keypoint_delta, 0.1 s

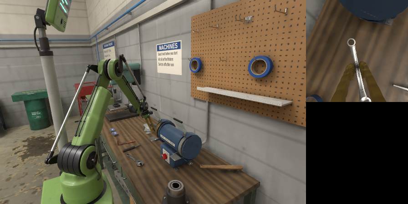R -30 622 1377, 36 92 -13, -51 8 -86, 11. Camera 744, -1 26 97, 100 5 0

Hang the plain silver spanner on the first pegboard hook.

R498449496514491499530491517
